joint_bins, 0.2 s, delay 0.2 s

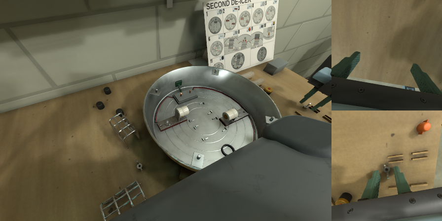R joints 127 113 -97 101 -93 90 -107, 262 -667 27, 1 -1 -100, -100 -8 -1, 30. L joints 42 101 3 128 109 -96 38, 342 412 150, 0 -1 -100, 0 -100 1, 110. Torso joints 377. Base. Head -26 52. Camera 193 -33 413, 56 -27 -78, -43 -90 0

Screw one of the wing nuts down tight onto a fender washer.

127 128 127 127 129 126 127 70 128 128 128 128 128 128 128 255 128 128 128 128 128 128
